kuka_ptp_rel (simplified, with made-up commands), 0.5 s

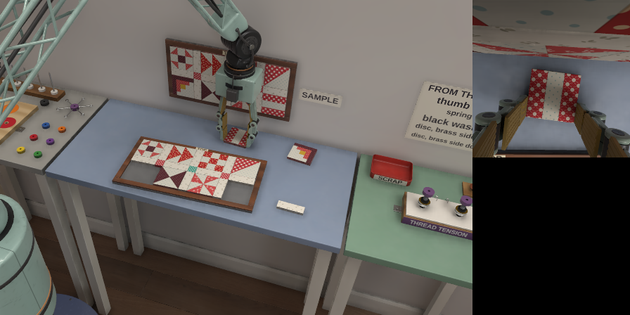R joints 39 40 102 0 37 -35, 629 -491 30, 0 0 -100, -7 -100 0, 75. Torso joints 57. Base. Camera -482 -810 972, 72 20 -67, 30 -95 3

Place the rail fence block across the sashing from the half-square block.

PTP_REL {A1 0.58, A2 -1.93, A3 0.34, A4 -0.04, A5 1.53, A6 2.70}
GRIP(70.5)
